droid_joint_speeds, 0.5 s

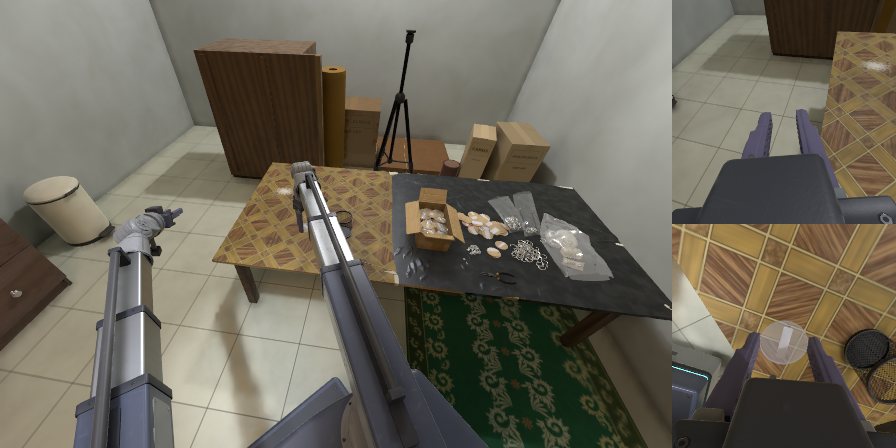R joints 20 142 142 1 -90 -36, 697 -401 132, 0 1 -100, 27 -96 -1, 49. L joints -8 115 138 32 -32 -37, 891 -16 261, 80 -40 -45, -45 -89 0, 24. Torso joints 302. Camera 33 -43 839, 58 -44 -68, -60 -80 1

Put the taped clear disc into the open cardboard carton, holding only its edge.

[0.35, 0.001, 0.001, -0.01, -0.01, -0.42, 0.44, 0.00, 0.000, 0.000, 0.00, 0.00, 0.00, 0.70, 0.000]
